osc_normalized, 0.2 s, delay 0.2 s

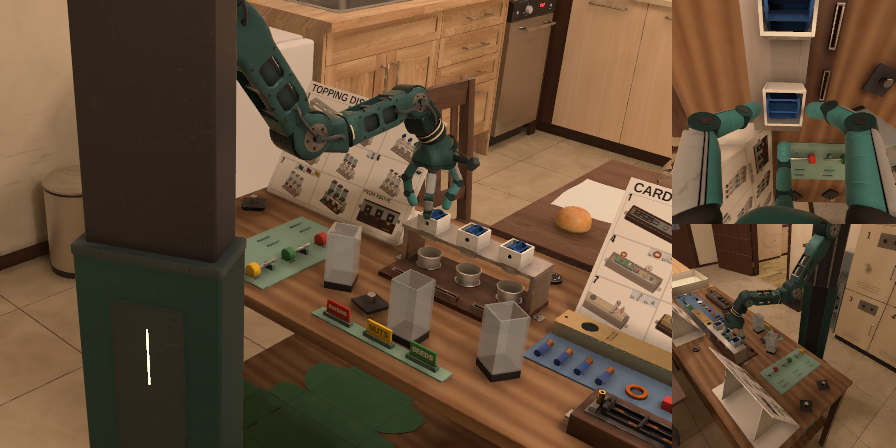R 483 -332 150, 0 0 -100, -56 83 0, 61, tips 0 -39 153, 33 19 152, -33 19 152. Base. Camera -1170 -494 883, 88 19 -43, 24 -97 6

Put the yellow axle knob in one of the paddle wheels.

[-0.001, -0.005, 0.056, 0.000, 0.000, 0.000, 0.17, 0.000, 0.000, 0.000, 0.000, 0.000, 0.000, 0.000, 0.000, 0.000, 0.000, 0.000, 0.000]
